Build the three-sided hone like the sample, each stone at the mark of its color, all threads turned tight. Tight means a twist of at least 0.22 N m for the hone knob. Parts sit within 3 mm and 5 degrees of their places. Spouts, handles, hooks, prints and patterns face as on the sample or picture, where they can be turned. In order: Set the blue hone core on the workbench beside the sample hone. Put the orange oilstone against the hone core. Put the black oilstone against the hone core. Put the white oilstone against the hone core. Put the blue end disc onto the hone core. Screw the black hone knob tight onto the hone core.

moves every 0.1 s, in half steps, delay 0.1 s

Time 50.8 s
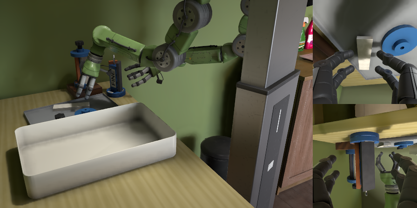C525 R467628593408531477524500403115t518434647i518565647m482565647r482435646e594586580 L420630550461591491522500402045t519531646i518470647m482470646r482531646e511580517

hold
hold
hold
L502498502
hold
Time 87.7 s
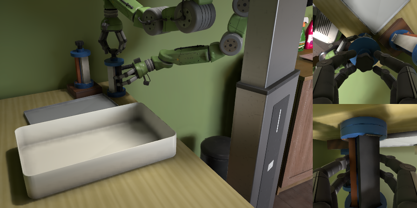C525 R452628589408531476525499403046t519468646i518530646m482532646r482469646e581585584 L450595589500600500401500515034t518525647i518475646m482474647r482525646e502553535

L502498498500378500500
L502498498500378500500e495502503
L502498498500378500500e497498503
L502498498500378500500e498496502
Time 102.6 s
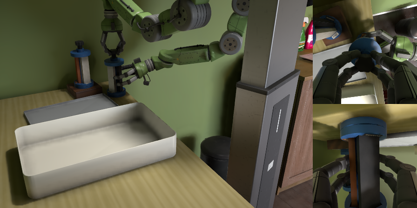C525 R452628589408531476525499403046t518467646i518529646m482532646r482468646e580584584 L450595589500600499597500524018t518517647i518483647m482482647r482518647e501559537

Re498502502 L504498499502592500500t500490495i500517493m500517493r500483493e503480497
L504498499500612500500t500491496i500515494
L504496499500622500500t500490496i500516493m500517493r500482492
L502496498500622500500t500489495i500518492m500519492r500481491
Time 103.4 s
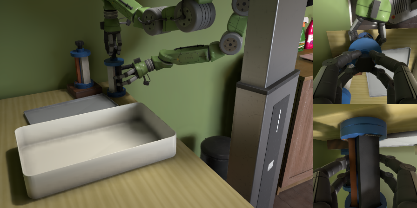C525 R451628589408531477524499403046t518467646i518529646m482532646r482468646e580584584 L450596589500600500531500405013t519515646i518485646m482485646r482516646e502552535

Re496500501 L504496499500624500500e502472498
L504496499500624500500
L502496498500622500500
L502496498500622500500
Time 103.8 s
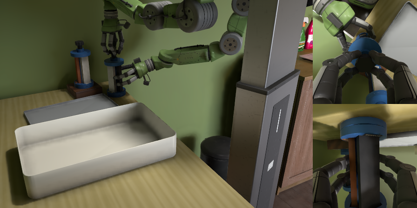C525 R452628589408531477524499403046t518467646i518529646m482532646r482468646e580584584 L450596589500600500445500416013t519515646i518485646m482485646r482516646e503547534

L502496498500622500500
L504496499500624500500
L504496499500624500500
L504496499500624500500
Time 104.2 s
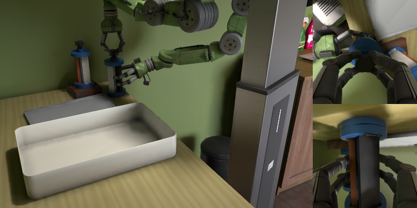C525 R452628589408531477524499403046t518467646i518529646m482532646r482468646e580584584 L450596588500600500400500490013t519515646i518485646m482485646r482516646e503543534

L502496500500622500500e497494503
L502496500500622500500e497504503
L502496498500622500500
Re498498502 L502496498500624500500e500502502
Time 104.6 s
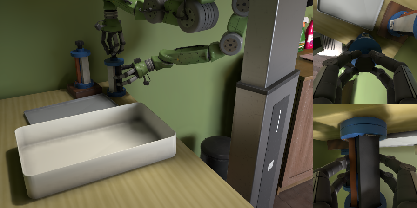C525 R452628589408531477524499403046t518467646i518529646m482532646r482468646e581585584 L450596589501600500430501571013t519515646i518485646m482485646r482516646e503542534

L502496498502624500500
L504496499502622500500e500500502
L504496499500622500500e500498502
L504496499500620500500t499491496i501515494m501515494r501484493e497498503
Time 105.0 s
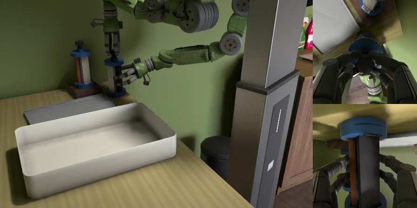C525 R452628589408531477524499403046t518467646i518529646m482532646r482468646e581585584 L450596588500600500512500599013t519515646i518485646m482485646r482516646e504542533

L502496500500604500500t500497499i500505498m500505498r500494498
Re496496501 L502496498502582500500t500501500i500499500m500499500r500501500e498504502
L504496499502548500500t500501500i500499500m500499500r500501500
L504498499500512500500t500502500i500499500m500499500r500502500
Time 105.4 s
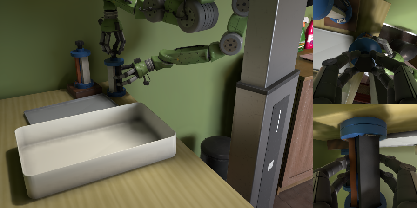C525 R452628589408531476524499403046t518467646i518529646m482532646r482468646e580584584 L450596589500600500576500565015t519515646i518484646m482484646r482517646e503541534

L502498498500476502500t500502500i500498500m500498500r500502500
L502498498500448502500t500506500i500495500m500494500r500506500
L502498498500416500500t499508500i500491500m500491500r500508500
L502498498500392500500i500493500m500493500r500507500
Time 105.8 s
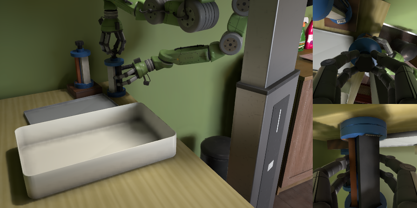C525 R452628589408531476524499403046t518467646i518529646m482532646r482468646e580584584 L450596589500600500569500573021t519519646i518481646m482481646r482520647e504543533

L502498498500382500500i500496500m500496500r500504500
L504500499500382500500r500501500
L502500498500380500500
L502498498500380502500
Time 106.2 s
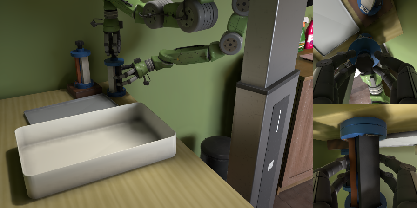C525 R452628589408531476525499403046t518467646i518529646m482532646r482468646e580584584 L450596589500600500494500600034t518525646i518475646m482474646r482526647e503547534

L502498498500380502500
L504498499500380500500
L504498499500380500500
L502498500500380500500
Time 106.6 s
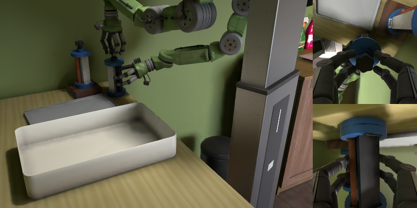C525 R452628589408531476525499403046t518467646i518529646m482532646r482468646e580584584 L450596588500600500419500559035t518525646i518475646m482474646r482526647e502552535

L502498500500380500500
L502498498500380500500e495508505
L502498498500382500500e497498503
L502498498500382500500
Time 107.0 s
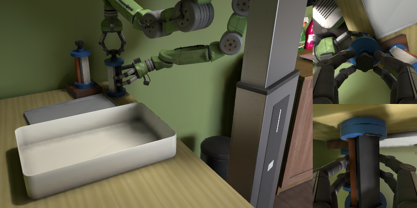C525 R452628589408531476525499403046t518467646i518529646m482532646r482468646e580584584 L450596589500600500403500476035t518525646i518475646m482474646r482526647e502556536

L502498498500380500500e497502503
L502498498500380500500e498498502
L502498498500380500500e498498502
L504498499500380500500e498500502
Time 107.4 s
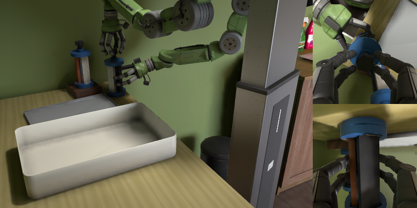C525 R452628589408531476525499403046t518467646i518529646m482532646r482468646e580583584 L450596589500600500456500410035t518525646i518475646m482474646r482526647e501556536

L504498499500380500500e498502502
L502498498500380502500e498502502
L502498498500380502500e498500502
L502496498500382500500t500498500i500502500m500503500r500497500e498496502
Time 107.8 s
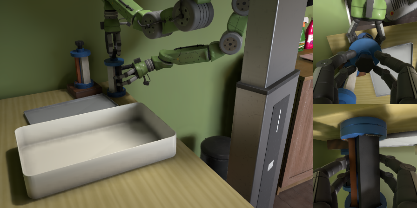C525 R452628589408531476525499403046t518467646i518529646m482532646r482468646e580584584 L450596589500600500541500409035t518525646i518475646m482474646r482526647e502556536

L502498498500392500500t500496500i500505500m500505500r500495500
L502498498500408500500r500495500
L504498499500444500500t500496500i500505500m500505500r500495500
Lt500496500i500505500m500505500r500495500
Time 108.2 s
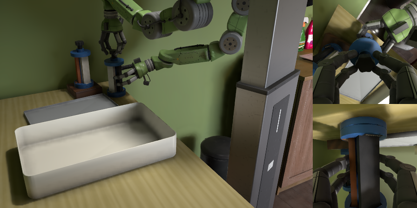C525 R452628589408531476525499403046t518467646i518529646m482532646r482468646e580584584 L450596589500600500593500463028t518522646i518478646m482478646r482522647e501557536

Lt500496500i500505500m500505500r500495500
Lt500496500i500505500m500505500r500495500
Lt500496500i500505500m500502500r500499500
L502498498500506502500t500499500i500503499m500504499r500496499
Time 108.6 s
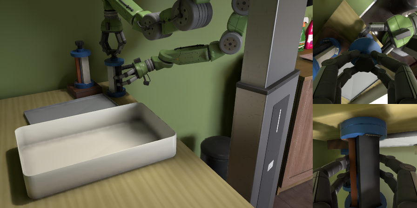C525 R452628589408531476525499403046t518467646i518529646m482532646r482468646e580584584 L450596589501600500596499472019t518518646i518483647m482482647r482518647e501557536

Re498502502 L502498498500530500500t500493497i500511495m500512495r500487495e500490498
L502498498500560500500t500490496i500515493m500516493r500483493
L502498498500588500500m500515494
L502498500502606500500t500492497i500513495
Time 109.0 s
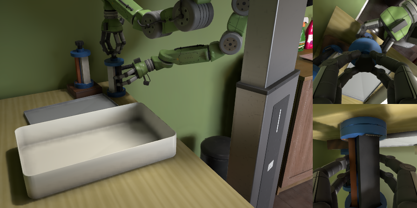C525 R452628589408531476524499403046t518467646i518529646m482532646r482468646e580584584 L450596588500600499583499445015t519516646i518485646m482484646r482516646e501556536

L504498499500612500500t500491497i500514495r500484494
L504496499500612500500t500490496i500516494m500516494r500482493
Re498502502 L502496498500612500500t500488495i500518492m500518492r500480491e502474498
L502498498500614500500i500520492m500519492r500479491
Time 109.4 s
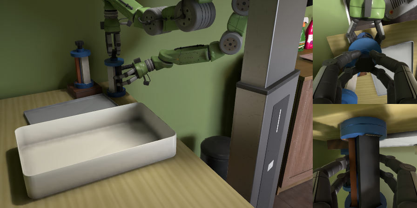C525 R452628589408531477524499403046t518467646i518529646m482532646r482468646e580584584 L450596589500600500518500402014t519515646i518485646m482485646r482516646e502553535

L504498499500614500500t499488495
L504498499500612500500
L502496498500612500500
L502496498500612500500
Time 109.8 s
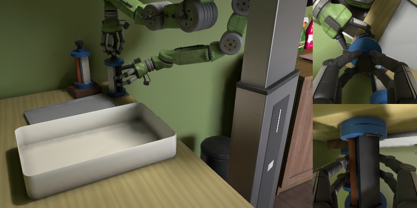C525 R452628589408531477524499403046t518467646i518529646m482532646r482468646e580584584 L450596589500600500440500420014t519515646i518485646m482485646r482516646e503548534

Re500500502 L502498500500614500500e500474500
L502498498500610500500
L504498499500596500500t499490496i500516493m500515494r500482493
L502498498500582500500t499493497i500513495m500512496r500485495
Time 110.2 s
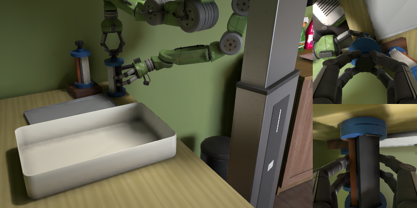C525 R452628589408531477524499403046t518467646i518529646m482532646r482468646e580584584 L450596588500600500401500488014t519515646i518485646m482485646r482516646e503543534

L502498500500574500500t499492497i500514494m501513495r500484494
L502498498500572500500t499490496i501517493m501515494r501482492e498498502
L502498498500572500500t499489495i501519491m501516493r501479491
L502498498500572500500t499488495i501520491m501517493e498502502
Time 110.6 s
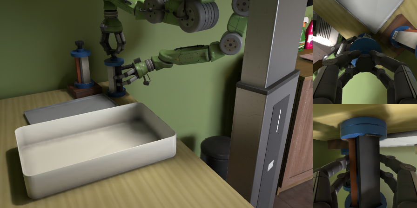C525 R452628589408531477524499403046t518467646i518530646m482532646r482468646e580584584 L450596588500600500409501540014t519515646i518485646m482486646r482516646e504542534

L502498500500574500500t499489495m501517493
L504498501500570500500m501516493r501478490
L504498499500546500500i501521490m501513494r501479490
Rm501473493
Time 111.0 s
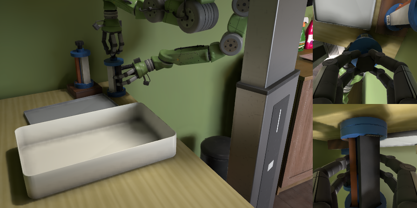C525 R451628589407530477523499403046t518468646i518530646m482531646r482469646e581585584 L450596589500600499438501578013t521513645i518484646m482490645r482515646e503541534

Li500520491m500514493r500480491
L502496500
hold
Rt500514497i500475491m500479495r500524493 Lt498493497i500515494m500511495r500485494
Rt500505499i500491498m500493499r500508499 Lt499497499i500505498m500504498r500495498
Rt500499500i500501500m500501500r500499500 Lt500501500i500499500m500499500r500501500
Rt500499500i500501500m500501500r500499500 Li500499500m500499500r500501500
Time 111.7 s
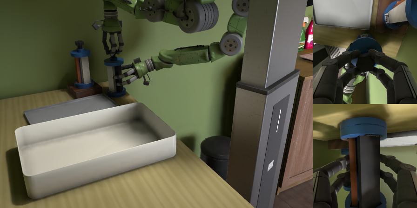C525 R451628589407530477523499403047t518467646i518530647m482532647r482468646e581585584 L450596588500600499440501580014t522514645i518484646m482490645r482515646e503541534

Rt500498500i500501500m500502500r500499500 Lt499502500i500499500m500498500r500502500
Rt500498500i500501500m500502500r500499500 Lt499503500i500499500m500498500r500502500
Rt500494500i500506500m500506500r500495500 Lt498507500i500495500m500492500r500506500
Rt500489500i500513499m500511500r500488500 Lt498512501i500491500m500486501r500511500
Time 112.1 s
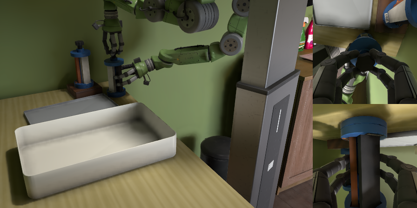C525 R452627589408531477524499403052t518465646i518534647m482534647r482466646e581585584 L450596589500600499441501581019t522516645i518481647m482486645r482517646e503541534

Rt500489500i500516499m500512500r500488500 Lt497512501i500490500m500484501r500509501
Ri500510499 Lt498506501i500494500m500486501
Ri500504500r500496500 Lt499501500i500499500m500495500r500502500
Lm500501500
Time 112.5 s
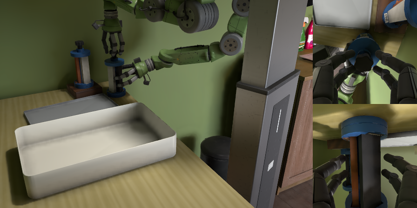C525 R452628589408531477525499403077t518454646i518547646m482545647r482455646e580585584 L450596589500600499441501581040t519528646i518472647m482471646r482527647e503541534

R504498499t500498500i500501500m500503500r500497500 Lt500503500i500497500m500499500r500504500
R516498503t500492500i500507500m500508500r500492500 L502486498t500509500i500491500m500493500r500510500e500504502
R527498506t500487500i500512500m500513500r500487500 L502472498502500502500t500510500i500490500m500491500r500511500e498504502
R537498508t500486500i500514500m500514500r500486500 L497458493503500503500r500508500e498502498
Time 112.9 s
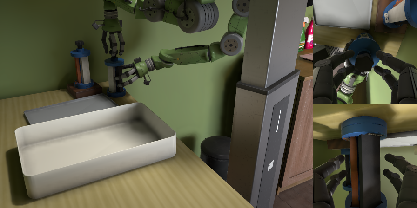C525 R453628589408531477525500403082t518451646i518549646m482549647r482451646e581585583 L450595588501600499441501581045t519531646i518469647m482469646r482530647e503541534

R541498509 L491450486505500505500e500502492
R543498509e530498492 L477448473512500511500e502514482
R541498509 L467454462515500516500e506522471
R541498509e515502495 L462462457519500518500e507530467
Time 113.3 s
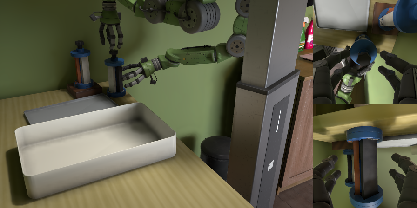C525 R461628591408531476525499403109t518437646i518562647m482562647r482438647e589586582 L447585586496600505441494581059t519538646i518462647m482462646r482538647e504542531

R541500507 L462466457519500516500e507528469
R537496508 L469472465515500514500e506518475
R531500507 L479482475510500510500e503510484
R518498504 L490490488e502504492
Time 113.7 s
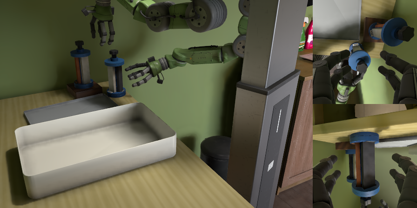C525 R469627593408531477525500403110t518437646i518563647m482562647r482437647e595586580 L439578578484597517443477579059t519538646i518462647m482462646r482538647e506548524

R508498502 Le498500500
hold
hold
hold
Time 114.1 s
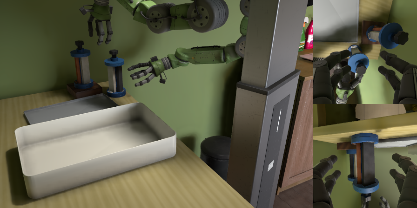C525 R471627594408531476525500403110t518437646i518563647m482562647r482437647e597586579 L437577576482596519443474578059t519538646i518462647m482462646r482538647e506548523

hold
R502500498
R501500496
hold
hold
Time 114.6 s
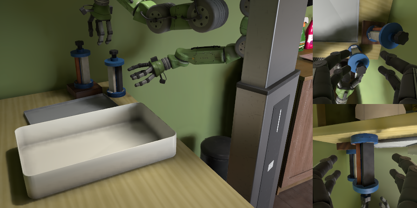C525 R471628593408531476525499403110t518437646i518563647m482562647r482437647e597586579 L437577576482596519443474578059t519538646i518462647m482462646r482538647e506548523

hold
hold
hold
hold
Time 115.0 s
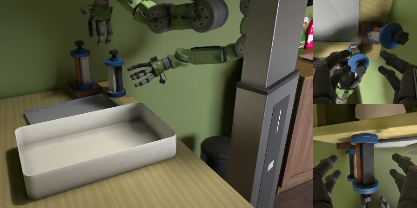C525 R471628593408531476525499403110t518437646i518563647m482562647r482437647e597586579 L437577576482596519443474578059t519538646i518462647m482462646r482538647e506548523

hold
hold
hold
hold
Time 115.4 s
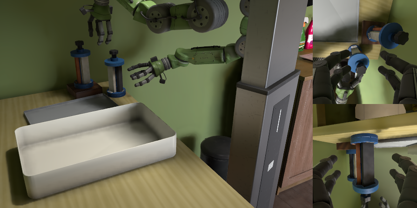C525 R471628593408531476525500403110t518437646i518563647m482562647r482437647e597586579 L437577576482596519443474578059t519538646i518462647m482462646r482538647e506548523

done
